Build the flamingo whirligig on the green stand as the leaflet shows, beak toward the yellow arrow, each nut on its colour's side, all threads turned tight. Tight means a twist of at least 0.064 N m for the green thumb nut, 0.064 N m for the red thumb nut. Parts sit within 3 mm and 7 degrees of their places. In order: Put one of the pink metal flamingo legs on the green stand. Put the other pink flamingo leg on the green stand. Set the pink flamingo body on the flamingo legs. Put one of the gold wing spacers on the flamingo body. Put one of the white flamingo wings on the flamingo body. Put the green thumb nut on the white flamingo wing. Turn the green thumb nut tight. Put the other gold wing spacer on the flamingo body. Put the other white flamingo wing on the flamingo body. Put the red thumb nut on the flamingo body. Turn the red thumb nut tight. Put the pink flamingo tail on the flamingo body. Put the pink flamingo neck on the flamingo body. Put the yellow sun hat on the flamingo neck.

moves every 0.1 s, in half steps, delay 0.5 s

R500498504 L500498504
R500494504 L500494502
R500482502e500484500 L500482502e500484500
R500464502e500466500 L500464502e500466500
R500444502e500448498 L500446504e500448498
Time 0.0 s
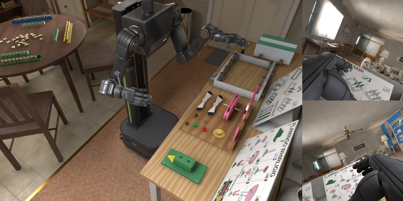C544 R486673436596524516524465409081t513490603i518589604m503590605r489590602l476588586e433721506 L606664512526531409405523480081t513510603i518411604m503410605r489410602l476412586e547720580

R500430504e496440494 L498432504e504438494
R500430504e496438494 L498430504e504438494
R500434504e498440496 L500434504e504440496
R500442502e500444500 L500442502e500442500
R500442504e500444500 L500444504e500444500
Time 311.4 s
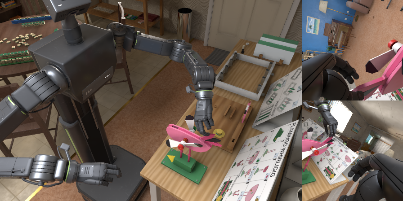C544 R458669337544588520590458488036t513515605i520564606m505564605r492534555l482532550e345646343 L543663380542586471548506588022t513478605i520443606m505444605r492466555l482467550e527645483

L580536564502450500500e498502532
L584548568504450500500
L587554572504450498500
L587558574506448498500
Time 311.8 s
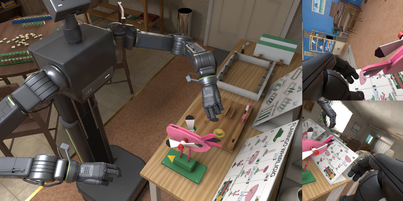C544 R458669337544588520590458488036t513515605i520564606m505564605r492534555l482532550e345646343 L553657389546587482524508597022t513478605i520443606m505444605r492466555l482467550e528642489

L589556574504448498500
L587554576504448498500
L585548574504450500500
L583544574502450500500
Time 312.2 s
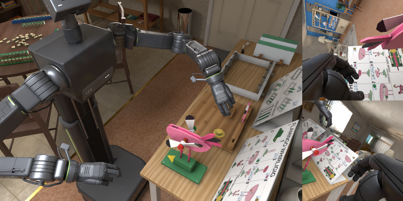C544 R458669337544588520590458488036t513515605i520564606m505564605r492534555l482532550e345646343 L564662398549587495499507600022t513478605i520443606m505444605r492466555l482467550e527643493

L581542572502450500500
L578540569502450500500
L572542565502450500500
L566544563502450500500
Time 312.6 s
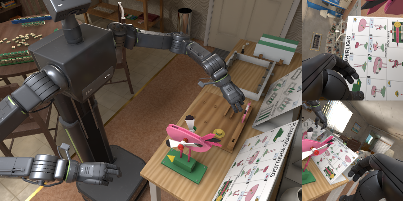C544 R458669337544588520590458488036t513515605i520564606m505564605r492534555l482532550e345646343 L580672411548587512468504595022t513478605i520443606m505444605r492466555l482467550e526646497

L560550562502450500500
L556554564504450500500
L546560559504460500500
L537562551504472498500e497512478
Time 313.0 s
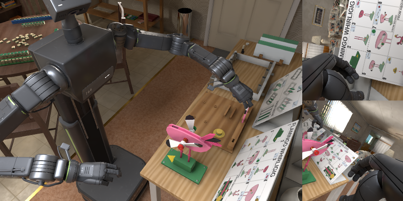C544 R458669337544588520590458488036t513515605i520564606m505564605r492534555l482532550e345646343 L593679423541587526443502582022t513478605i520443606m505444605r492466555l482467550e526647495

L524552536
hold
L503514510
hold
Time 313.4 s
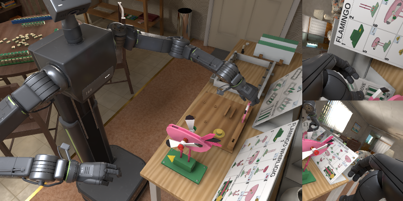C544 R458669337544588520590458488036t513515605i520564606m505564605r492534555l482532550e345646343 L603687433532587537423501564022t513478605i520443606m505444605r492466555l482467550e525650491

hold
hold
hold
hold
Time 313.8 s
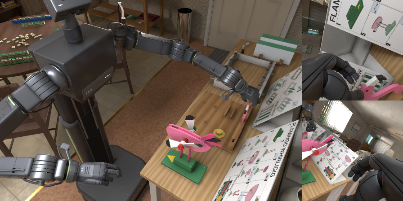C544 R458669337544588520590458488036t513515605i520564606m505564605r492534555l482532550e345646343 L607695439529587541418500557022t513478605i520443606m505444605r492466555l482467550e525651490

L498498500
hold
hold
L498498500
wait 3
L501512508
L505524514500498502500
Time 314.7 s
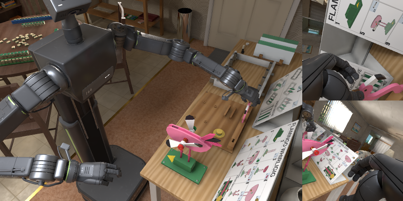C544 R458669337544588520590458488036t513515605i520564606m505564605r492534555l482532550e345646343 L607695439529586541418501557022t513478605i520443606m505444605r492466555l482467550e525651490

L509534519
L509534519
L509530517
L505522514
hold
L500506506
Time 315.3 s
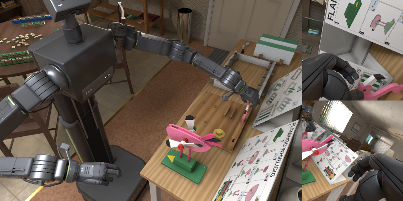C544 R458669337544588520590458488036t513515605i520564606m505564605r492534555l482532550e345646343 L608697440528587541417500556022t513478605i520443606m505444605r492466555l482467550e525652489

hold
hold
hold
Lt500496500i500505500m500503500
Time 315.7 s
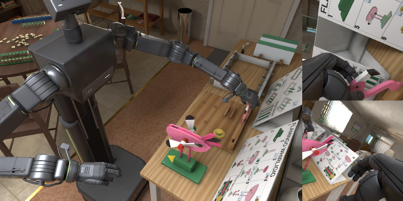C544 R458669337544588520590458488036t513515605i520564606m505564605r492534555l482532550e345646343 L609702442528587541417500556022t513478605i520443606m505444605r492466555l482467550e524653489

Lt500494500i500507500m500506500
Li500508499
Lt500495500i500508499m500506500
Lt500495500i500507500m500506500
Lt500495500m500506500
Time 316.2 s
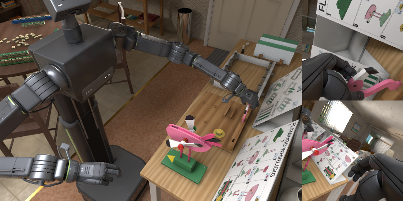C544 R458669337544588520590458488036t513515605i520564606m505564605r492534555l482532550e345646343 L609703442528587541417500556022t513478605i520444606m505444605r492466555l482467550e524653489

Lt500500499i500500499m500506499
Lt500494498i499505498m500502498
Lt501487495i498507497m499504497r500500499l500500499
Lt502480494i498510497m499505497r500500497l500500498
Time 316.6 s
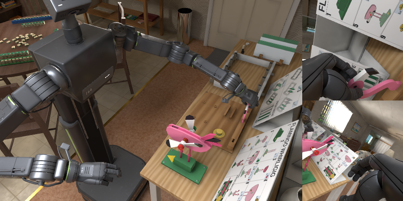C544 R458669337544588520590458488036t513515605i520564606m505564605r492534555l482532550e345646343 L609703442528587541417500556008t513472605i520453606m505451606r492466555l482467550e524653489

Lt502480493m499507496l501500498
Li497510496l501499498
Lt502482493r500500498l501499498
Lr500500498
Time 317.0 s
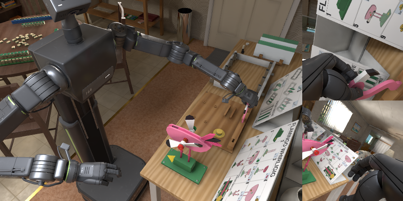C544 R458669337544588520590458488036t513515605i520564606m505564605r492534555l482532550e345646343 L609703442528587541417500556006t513473605i520454606m506454605r492466555l482467550e524653489

hold
Li498511496m500507497r500500498l500500498
hold
L498486502
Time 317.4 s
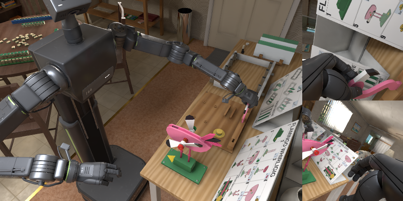C544 R458669337544588520590458488036t513515605i520564606m505564605r492534555l482532550e345646343 L609703442528587541417500556004t513471605i521454606m505454605r492466552l482467547e524653489

L498464502r499499498l500500498
L498442502
L498426502
L490414497498506498500
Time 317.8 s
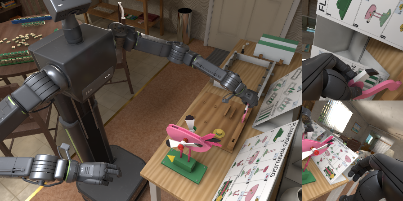C544 R458669337544588520590458488036t513515605i520564606m505564605r492534555l482532550e345646343 L609703442528587541417500556004t512470605i520454606m505454605r492466550l482466545e524653489

L481404487494518496500r500499499l500499500
L465400478493532491500
L450404473493542487500e500470566
L436406470493548485500e495472570
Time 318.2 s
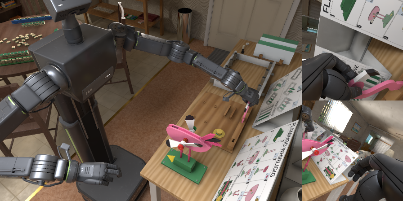C544 R458669337544588520590458488036t513515605i520564606m505564605r492534555l482532550e345646343 L610699442528587541417500556004t513470605i520454606m505453605r491465548l482466543e525652490

L422408469493550485500
L410406470493550487500
L400406469495550490500
L392404469495548490500
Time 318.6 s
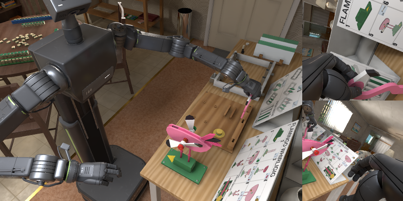C544 R458669337544588520590458488036t513515605i520564606m505564605r492534555l482532550e345646343 L607682440535587536423504564004t512470605i520455606m505453606r491464547l482465543e525647498

L388406468497546492500
L386406466496544494500
L386406464494544494500
L386408460494544496500
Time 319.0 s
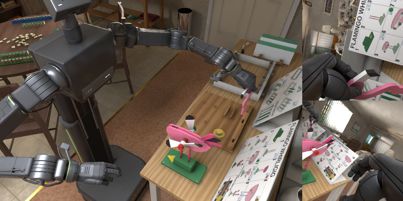C544 R458669337544588520590458488036t513515605i520564606m505564605r492534555l482532550e345646343 L595667434550584521444512582004t512470605i520455606m505453606r491464547l482465543e524643510

L387410458492542497500
L389410454492542499500
L389412452492542499500
L389414448492544501500e514472473
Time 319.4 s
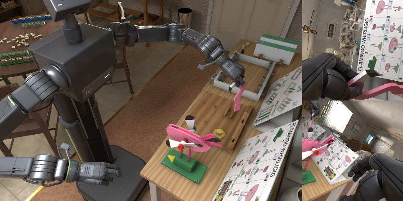C544 R458669337544588520590458488036t513515605i520564606m505564605r492534555l482532550e345646343 L578652428558581506467516593004t512470605i520455606m505453606r491464547l482465543e522638516

L387416446492544501500e516470465
Re500498498 L385420444494546502500
L382428442498548502500
L380442442502548502500
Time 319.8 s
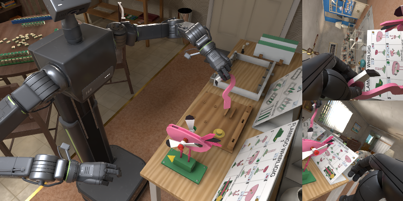C544 R458669337544588520590458488036t513515605i520564606m505564605r492534555l482532550e345646343 L561638420559580490489520597004t512470605i520455606m505453606r491464547l482465543e523635515

L380466442508550503500t503483494m499509496
L383494446516548501500
L393522453526544500500e510468435
L408550464532540498500e505458450
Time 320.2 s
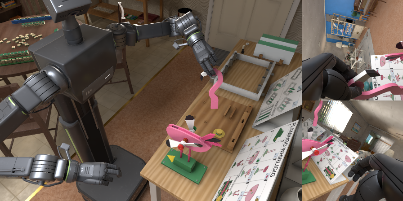C544 R458669337544588520590458488036t513515605i520564606m505564605r492534555l482532550e345646343 L543625411555579473512524596004t512470605i520455606m505453606r491464547l482465543e526629509

L423570477534534496500e502462464
L441580488530526496500e501474478
L462582495520516495500e501490490
L480566501512508499500
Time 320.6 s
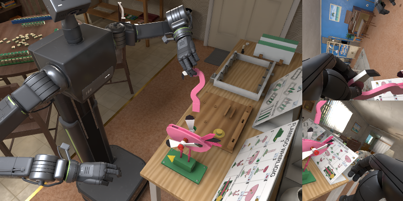C544 R458669337544588520590458488036t513515605i520564606m505564605r492534555l482532550e345646343 L526620403547581465534520592004t512470605i520455606m505453606r491464547l482465543e528626501

L494540504
L498518504
hold
hold
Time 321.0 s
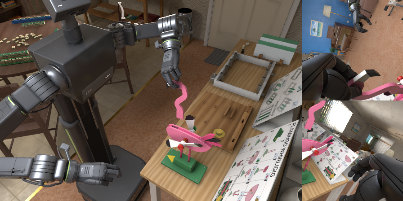C544 R458669337544588520590458488036t513515605i520564606m505564605r492534555l482532550e345646343 L512631397542586472553502585004t512471605i520455606m505453606r491464547l482465543e529620494

hold
L500498504490498503500
L504498506483498509500
L504500506483498509500
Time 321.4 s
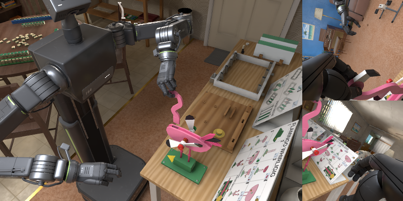C544 R458669337544588520590458488036t513515605i520564606m505564605r492534555l482532550e345646343 L511638397542587474555499584004t512471605i520455606m505453606r491464547l482465543e529621494

hold
L500500504
hold
hold
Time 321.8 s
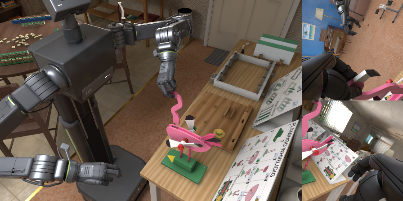C544 R458669337544588520590458488036t513515605i520564606m505564605r492534555l482532550e345646343 L511638397541587471554502584004t512471605i520455606m505453606r491464547l482465543e529622496

L498500504
L498504504
L498508504
L498510502
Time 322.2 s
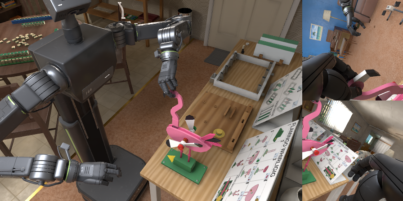C544 R458669337544588520590458488036t513515605i520564606m505564605r492534555l482532550e345646343 L511638397539586467554507584004t512471605i520455606m505453606r491464547l482465543e528624498

L498508502
L498508502
hold
L500506502
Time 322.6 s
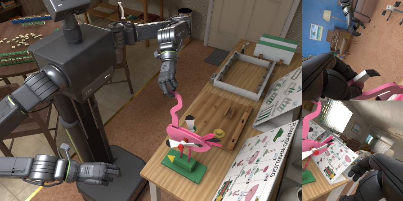C544 R458669337544588520590458488036t513515605i520564606m505564605r492534555l482532550e345646343 L511639397539586467554507584004t512471605i520455606m505453606r491464547l482465543e528624498

L502504502
L502506502
L500508504
L498512504
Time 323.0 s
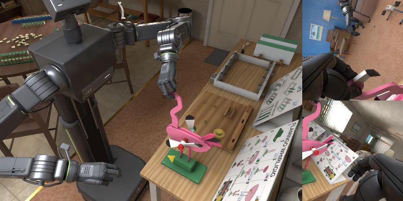C544 R458669337544588520590458488036t513515605i520564606m505564605r492534555l482532550e345646343 L511640397539586468554507584004t512471605i520455606m505453606r491464547l482465543e528625498

L498514504498498500500
L498514504
L498514504
L498514504
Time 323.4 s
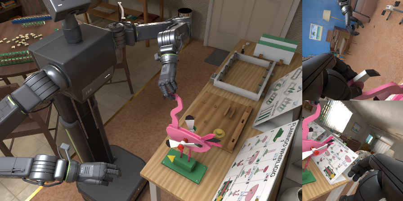C544 R458669337544588520590458488036t513515605i520564606m505564605r492534555l482532550e345646343 L511641397539586468554507584004t512471605i520455606m505453606r491464547l482465543e528626498

L498514504
L500514504
L500514502
L500514502
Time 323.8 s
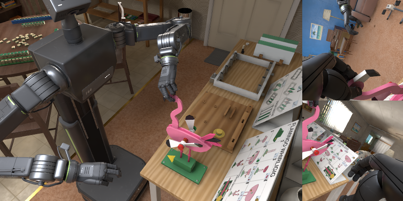C544 R458669337544588520590458488036t513515605i520564606m505564605r492534555l482532550e345646343 L511644397539586467553508584004t512471605i520455606m505453606r491464547l482465543e528627499

L498516502
L498514502
L498510504
hold
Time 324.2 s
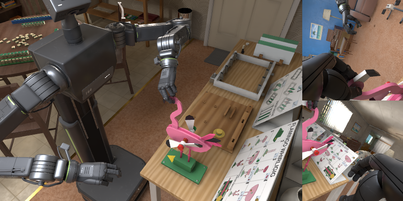C544 R458669337544588520590458488036t513515605i520564606m505564605r492534555l482532550e345646343 L511646397539586467553508584004t512471605i520455606m505453606r491464547l482465543e528628499

hold
hold
hold
L500500502
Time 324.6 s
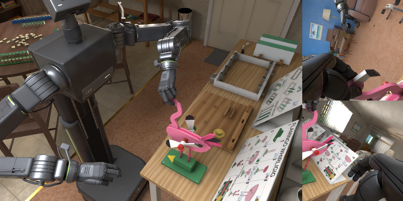C544 R458669337544588520590458488036t513515605i520564606m505564605r492534555l482532550e345646343 L511648397539586467553508584004t512471605i520455606m505453606r491464547l482465543e528629499

hold
hold
L500500504
hold
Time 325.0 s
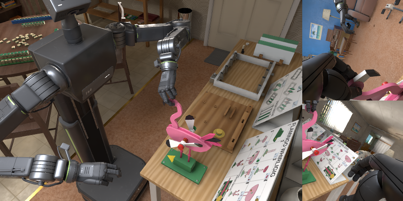C544 R458669337544588520590458488036t513515605i520564606m505564605r492534555l482532550e345646343 L511649397539586467553508584004t512471605i520455606m505453606r491464547l482465543e528630500

hold
L500500502t504483494i497512495m500509495
Lt502490497i498506497m500505497
Lt500499500i500501500m500501500
Lt500501500i500499500m499499500
Lt500501500i500498500m499498500
Lt500501500i500498500m500498500
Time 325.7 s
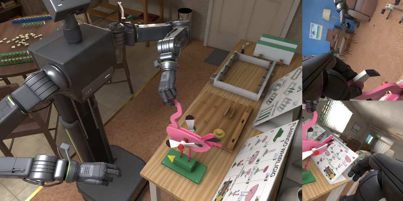C544 R458669337544588520590458488036t513515605i520564606m505564605r492534555l482532550e345646343 L511649398539586467553508584004t512471605i520455606m505453606r491464547l482465543e528630500

Lt500501500i500498500m500498500
hold
Li499497500r500500501l500500501
Lt501498500l500501503
